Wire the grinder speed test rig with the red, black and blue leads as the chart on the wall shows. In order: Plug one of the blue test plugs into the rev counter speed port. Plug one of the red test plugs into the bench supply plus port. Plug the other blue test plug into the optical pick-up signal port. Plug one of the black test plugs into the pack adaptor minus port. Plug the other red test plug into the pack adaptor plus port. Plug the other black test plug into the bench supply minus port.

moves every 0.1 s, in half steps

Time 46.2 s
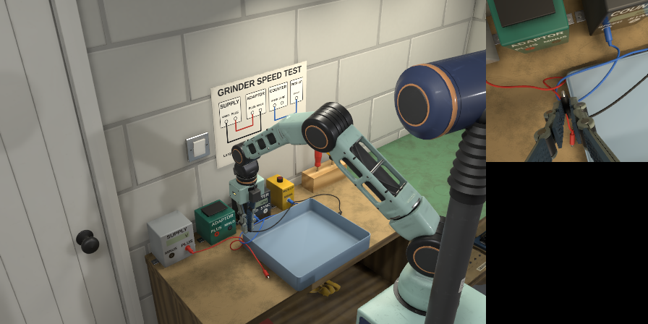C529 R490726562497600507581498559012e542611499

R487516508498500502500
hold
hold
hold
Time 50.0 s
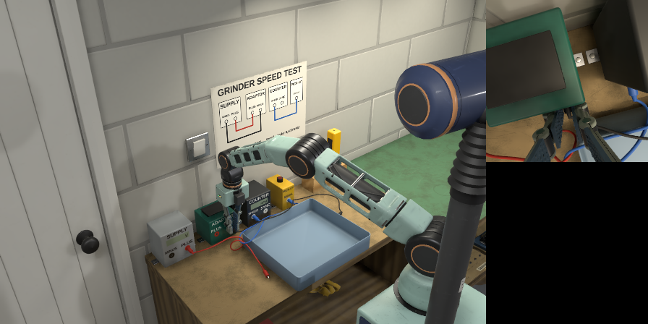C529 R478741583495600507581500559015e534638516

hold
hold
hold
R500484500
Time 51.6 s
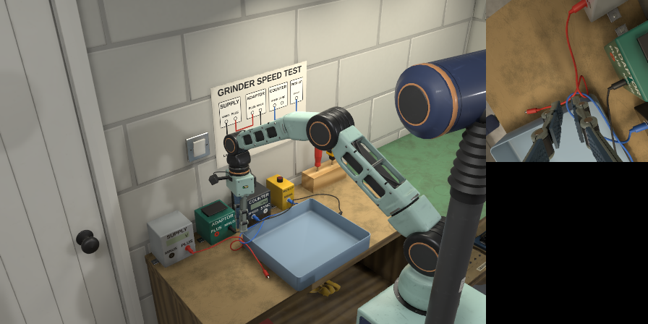C529 R487723560500599486455512588018e547619516

R522500453493416495500
R520500453493416495500
R520498453495418493500
R521502455497418492500
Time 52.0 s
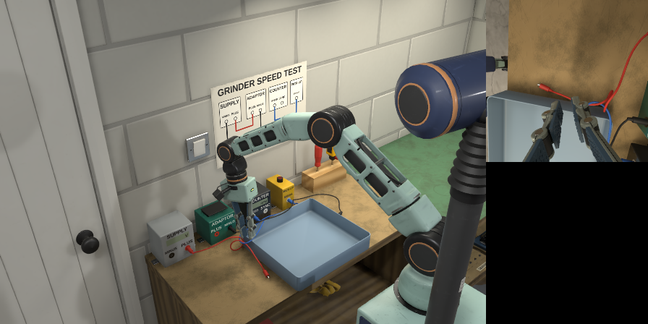C529 R492724550514598487412518545018e548617514

R520502453497416492500
R520502453499416490500
R520508453499418490500e496476466
R521522455499428494500e496478468
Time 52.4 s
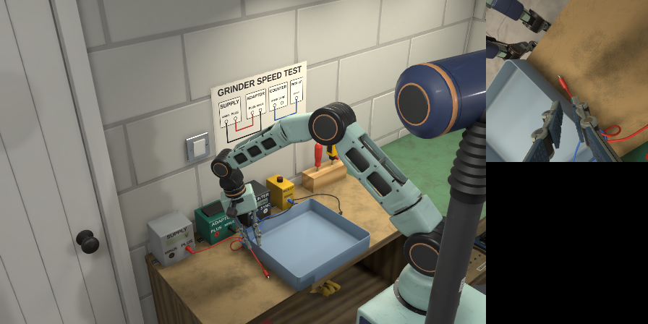C529 R496725540525597498404524486018e547613508

R521536457501442494500e497486474
R513540472501466496500e493500489
R503538490
R500524500
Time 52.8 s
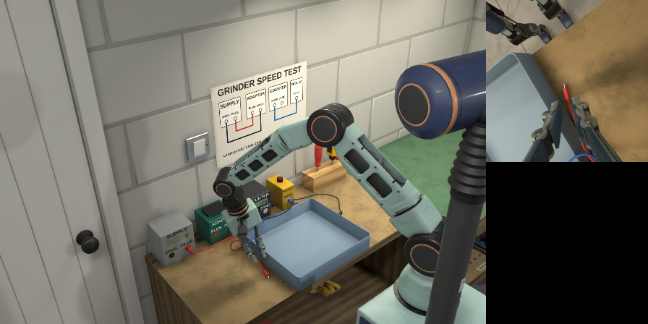C529 R499733535527596505410527466018e545612505

R500508502
hold
hold
R504510501
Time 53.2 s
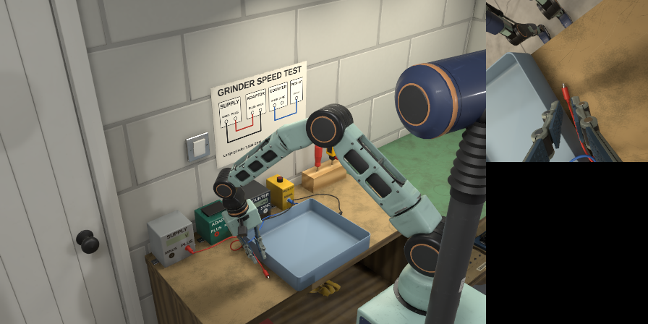C529 R499734535526596504410526466018e545613506

R508524503498500502500
R513540504
R515550504499502504500
R512548502
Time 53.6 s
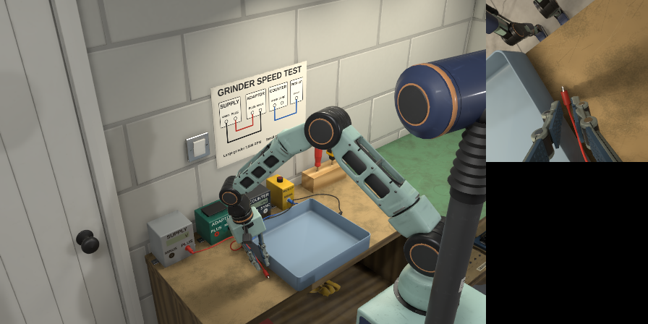C529 R501743536525597503409524467018e545615508

R510540501
R508530499
R506522499
R502512500495500505500
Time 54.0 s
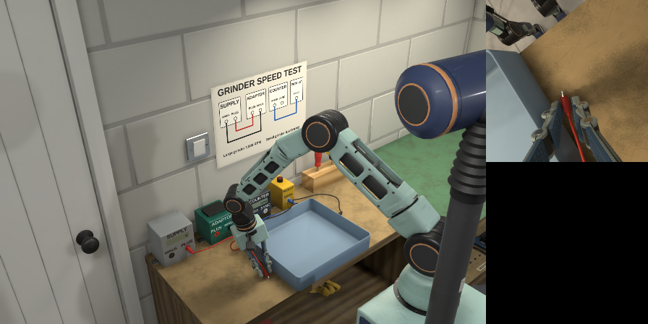C529 R503749536524597503409524467018e543618510

R496504501489502509500
R494500503483502512500
R492502501481502512500
R492504499481502512500
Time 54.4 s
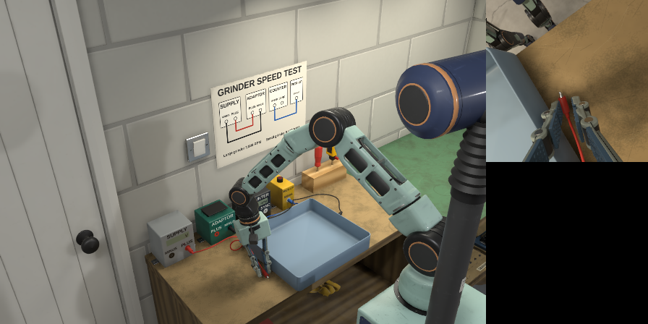C529 R502749537516598491407512466019e548619516

R492506497481502512500
R490508497481500512500
R489510495483500512500
hold
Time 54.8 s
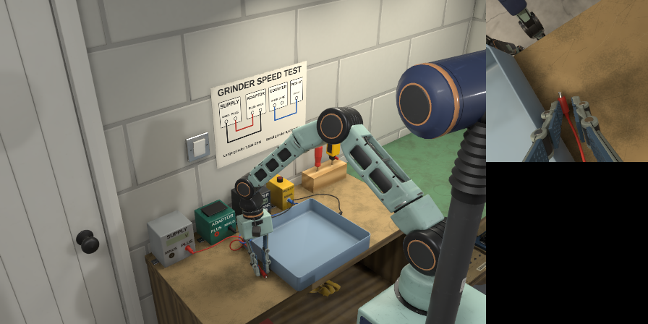C529 R501748537508598480406501466019e554621523

hold
hold
hold
R498504498504498499500
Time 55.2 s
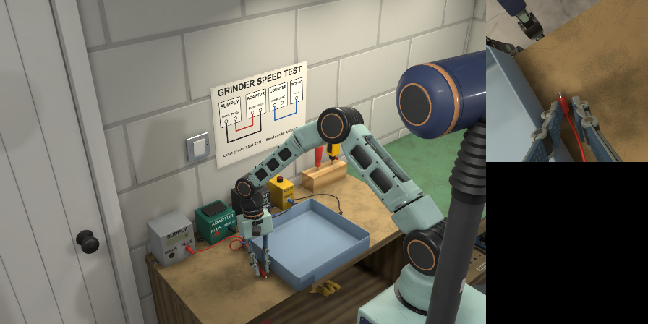C529 R501748537508598480406501466019e555621523

R500496500512498497500
R502492502519498494500
R504494501519498494500
R502496500514498496500
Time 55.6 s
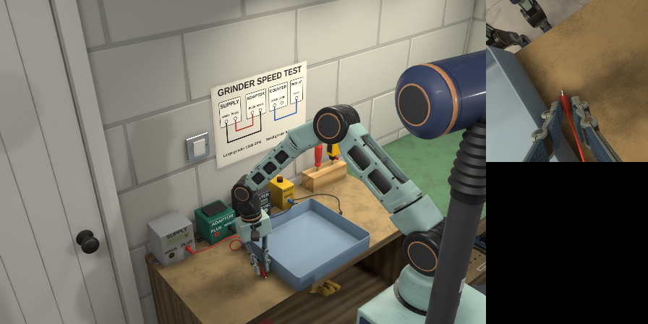C529 R501747537513599493407509465018e551617517

R502500502
hold
hold
R500510498
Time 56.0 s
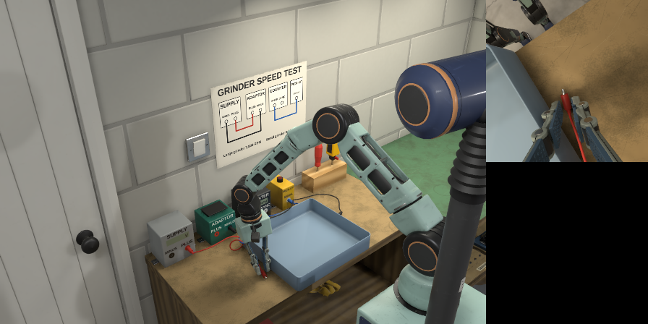C529 R502747537513599494407510465018e551616516

R502520498
R502516500
R500506500
R496500499496500502500
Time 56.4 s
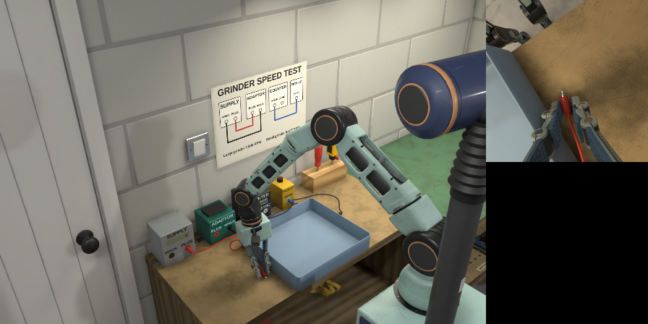C529 R502750537513599494407510465018e550618517

R494500497493500505500
R494502499487500508500
R494502499481500510500
R496502502485500508500
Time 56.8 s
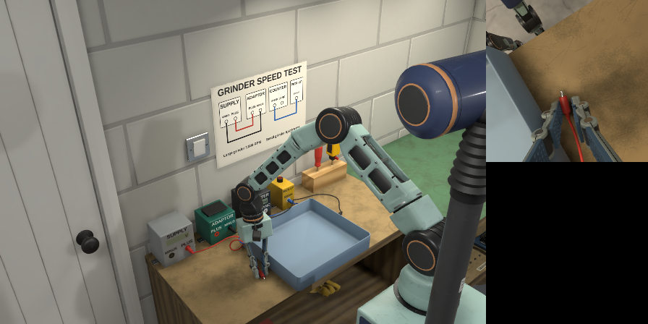C529 R501750537507598483406501465018e554620522

hold
hold
hold
hold
R500500500500500500482
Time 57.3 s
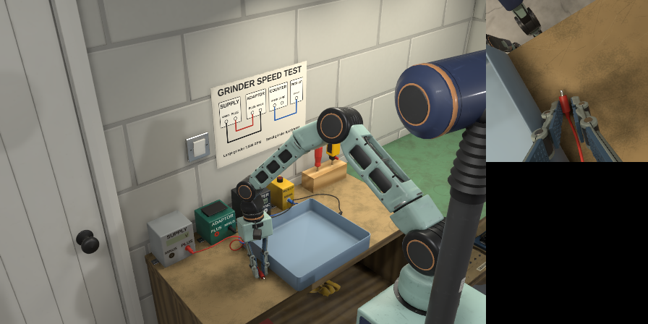C529 R500750537506598482406499465018e555621523

hold
hold
hold
hold
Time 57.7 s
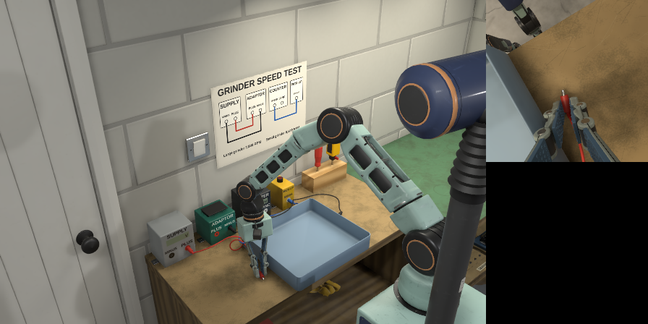C529 R500750537506598482406499465012e555621523

hold
R500496500
R498482496
R491462493500504500500
R487438490500516500500
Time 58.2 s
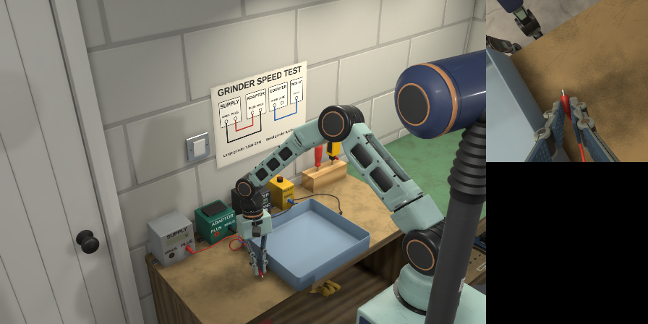C529 R499746536506598482406499466012e556619522

R482430488500532498500
R482440488500554498500e508460467
R483460490500572500500e506464467
R483470492500580500500
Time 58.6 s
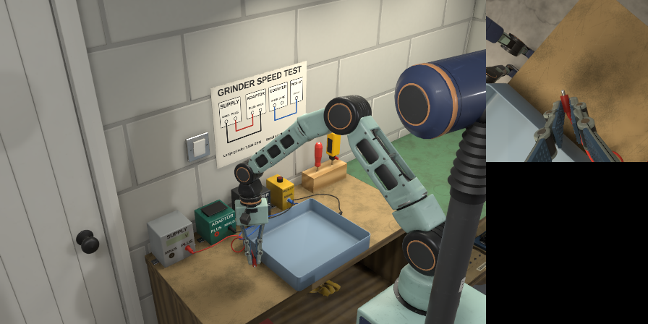C529 R496733534499598481400500503012e558610515

R481472490498582500500
R476474489500582500500
R472476489500582500500
R471480498500580498500
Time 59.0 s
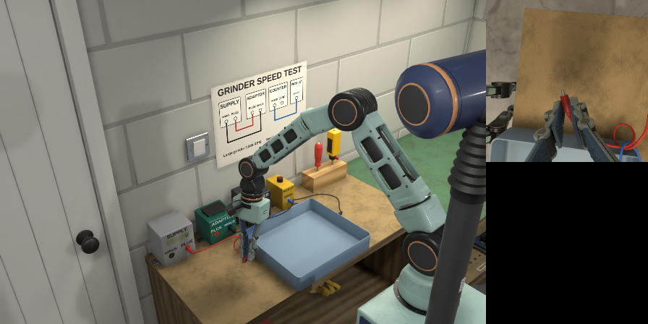C529 R491728531488598485420500560012e558604508

R471482508500582500500
R472488520500582500500
R477490525500582500500
R480494531500582500500
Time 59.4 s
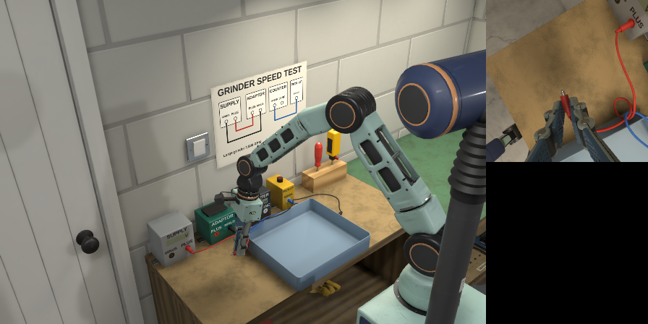C529 R485725535481598494470501595012e555601501

R482496535502584500500
R486500536502582500500
R486500536500580500500
R487500538500582500500e457516463
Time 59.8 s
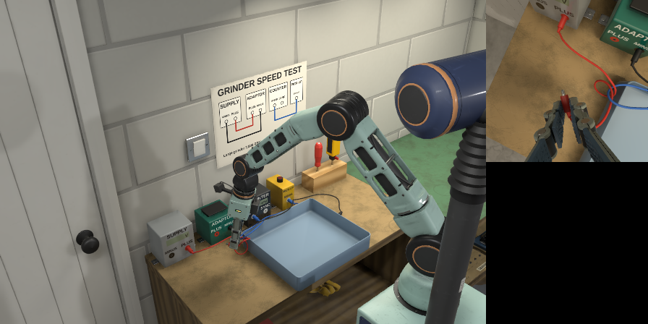C529 R481724543481598505531501595012e549602495

R486500536502580500500
R486502534502576498500
R488506534502562500500
R488514530500538500500
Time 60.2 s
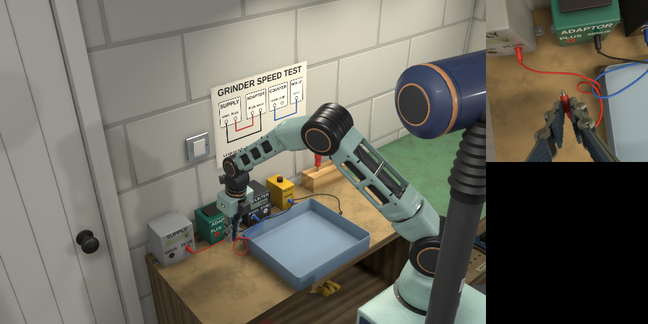C529 R479724549487598514573500569012e540608488

R487516522500518500500
R493510511
hold
hold
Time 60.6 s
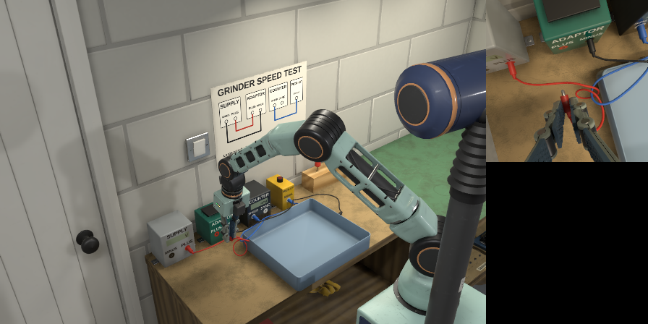C529 R477727553489598515581500559012e537611489

R500500500
hold
R495502511
R491502523
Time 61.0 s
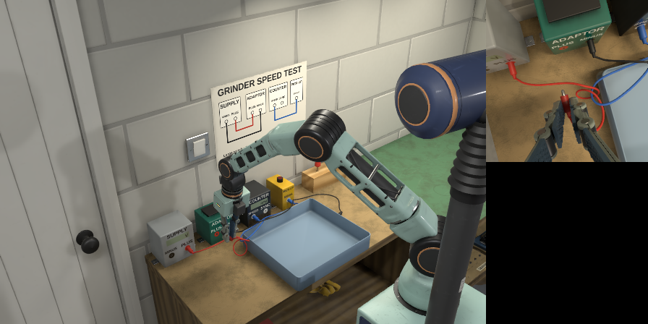C529 R477727553489598515581500559012e537611490

R486502536
R481502545
R478504551
R478504551502502502500
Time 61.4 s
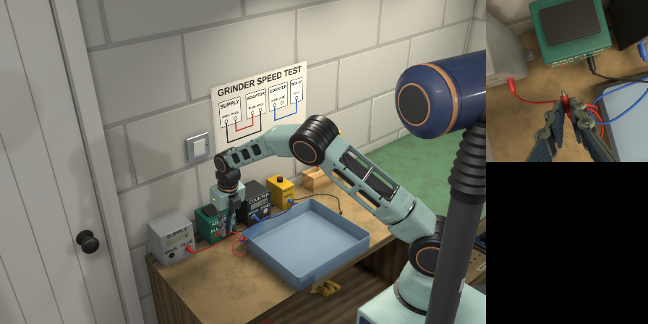C529 R473728563489598515581500559012e534618496

R481510545
R484518536
R491528523
R495534509
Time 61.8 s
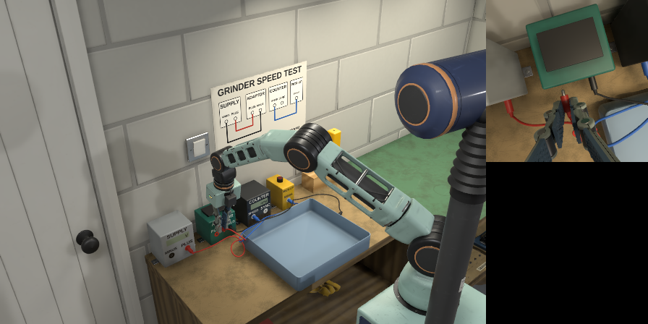C529 R470731571489598516581500558012e532625501

R500536500
R500534500
R500532502
R499528504
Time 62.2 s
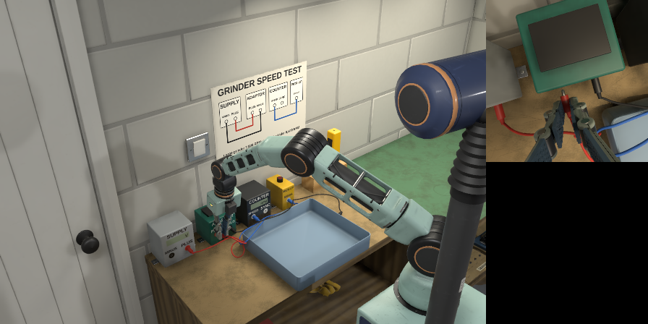C529 R470738571488598516581500558012e530629503

R495516505
R493506507
R491500511
R490498515
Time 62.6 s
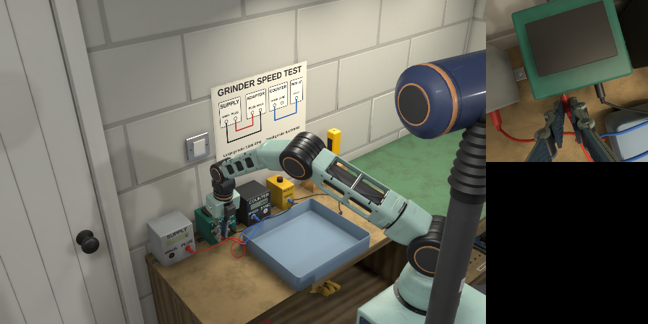C529 R468741572489598516581500558012e530632504

R486498520
R485498522
R485498522
hold
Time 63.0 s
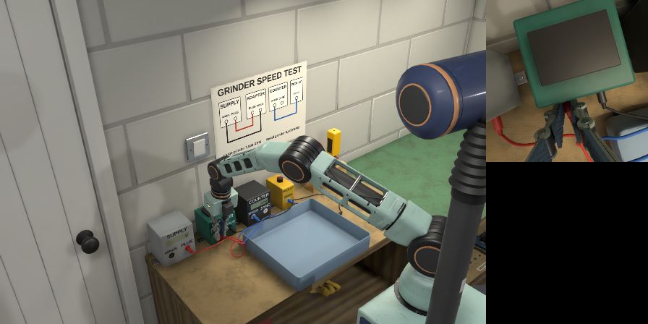C529 R467741574490598514581500558012e529635506

hold
R490500515507500505500
R490502515509498507500
hold
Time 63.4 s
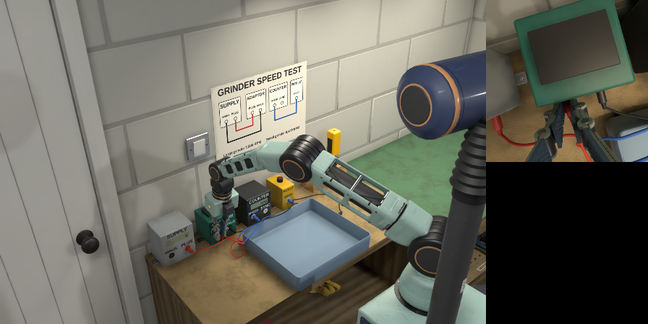C529 R467742574488598516581500559012e529634505

R488500518
hold
hold
hold
R488502518
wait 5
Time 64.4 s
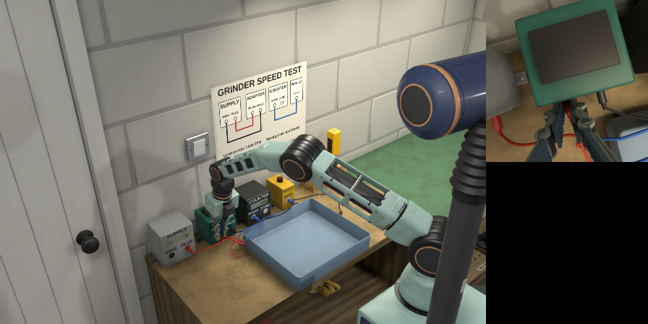C529 R467742574488598516581500559012e529634505

R493502509
R500502502
R507498491504498503500
R512494484
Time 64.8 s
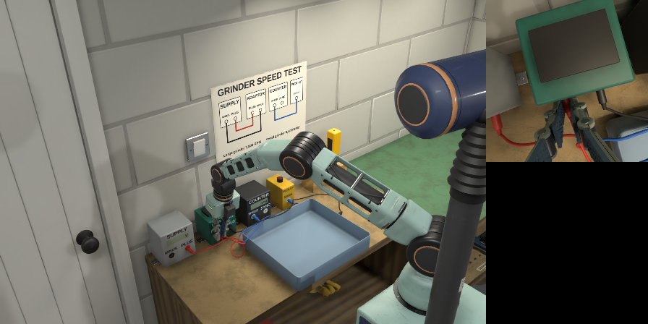C529 R468742574486597519580500560012e530631504

R512482484
R508470487
R503460496
R502466500
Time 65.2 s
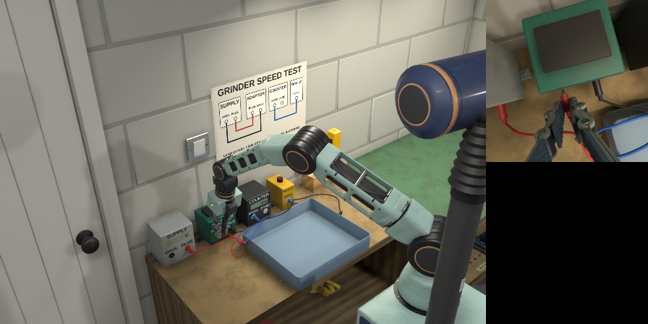C529 R469736571486597519580500560012e532626502

R500472502
R500472500
R500470498
R501472496
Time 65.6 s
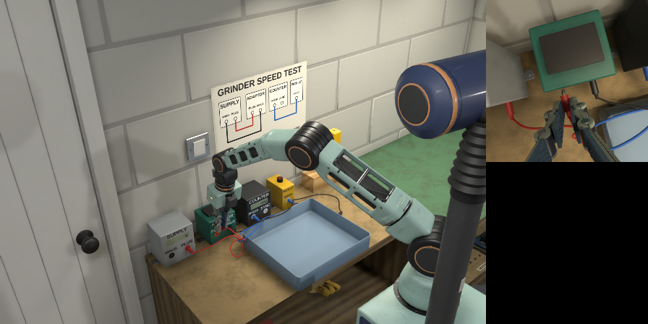C529 R469730571486597519580500560012e533623501

R506484485
R511496476
R510500470
R512500470
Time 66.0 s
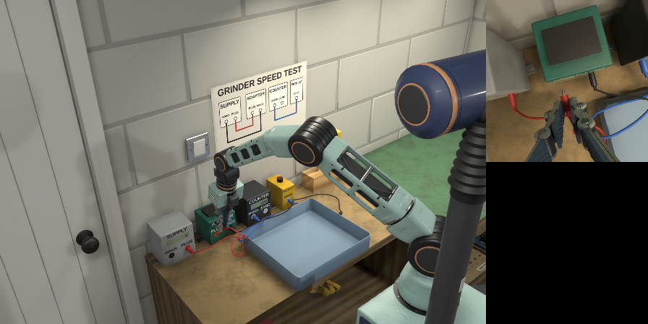C529 R471728568486597519580500560012e535618497

R513500472
R513500472
R511500472e501486478
R513500472
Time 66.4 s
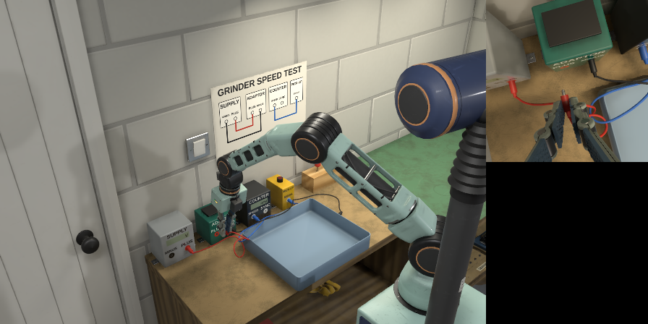C529 R474728561486597519580500560012e536614493

R513500472
R513498472
R511500474
R509500479
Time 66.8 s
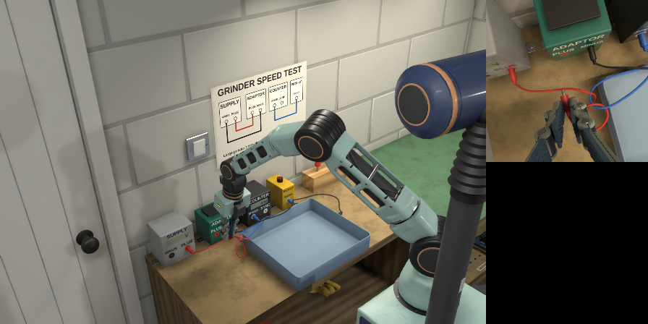C529 R476728555486597519580500560012e537611489

R506500487
hold
hold
hold
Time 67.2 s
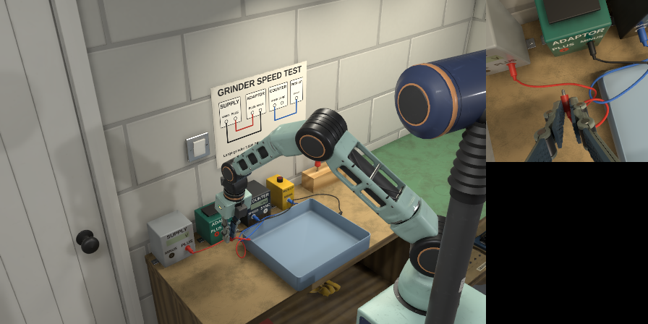C529 R477728553486597519580500560012e538610488

R494502513
R487502528
R483504540502502502500
R482504547507502505500
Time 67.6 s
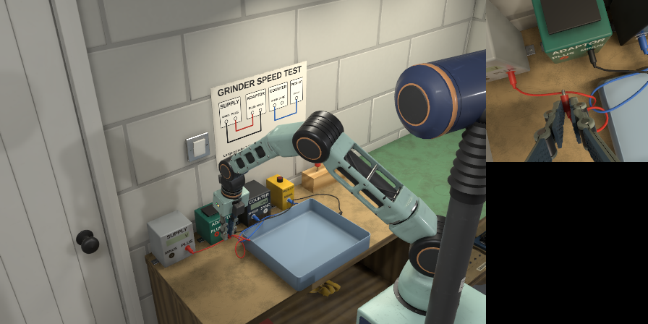C529 R475728559486597519581500559012e536613491

R480504549507500505500
R480504549507500505500
R483514542507500505500
R486522532507500505500
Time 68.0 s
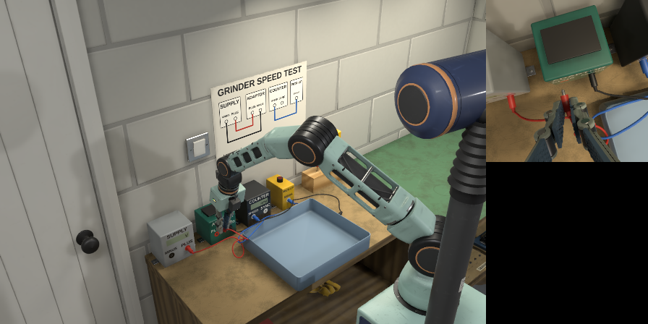C529 R471730569483596524581500559012e534618496

R494530517504500503500
R497534506504500503500
R500536500
R500532500
